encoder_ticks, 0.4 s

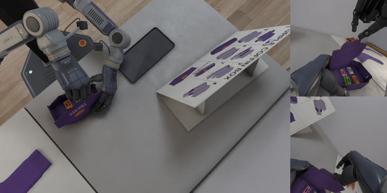R joints -29 33 -31 92 -33 -94 33, 484 68 186, 31 -28 -91, 94 21 26, 6, tips 15 31 124, 15 62 126, 6 44 74, -10 40 66, -21 39 60. L joints 19 0 -6 83 67 -68 -17, 448 78 38, -9 -86 -50, -99 11 0, 94, tips 16 7 124, 21 -102 125, 4 -102 125, -12 -102 121, -28 -102 104. Torso joints 585. Base. Camera 758 126 916, -22 14 -97, 54 84 0
1713,2425,1694,3094,1670,979,2421,6,15,31,124,15,62,126,6,44,74,-10,40,66,-21,39,60,2269,2050,1978,2994,2812,1280,1858,94,16,7,124,21,-102,125,4,-102,125,-12,-102,121,-28,-102,104,585,0,0,2048

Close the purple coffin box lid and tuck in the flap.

1716,2419,1692,3092,1669,989,2424,6,15,31,124,15,62,126,6,44,75,-10,40,66,-21,39,60,2270,2050,1978,2994,2812,1279,1858,90,15,6,124,21,-100,126,4,-100,125,-12,-101,121,-28,-97,106,585,0,0,2048
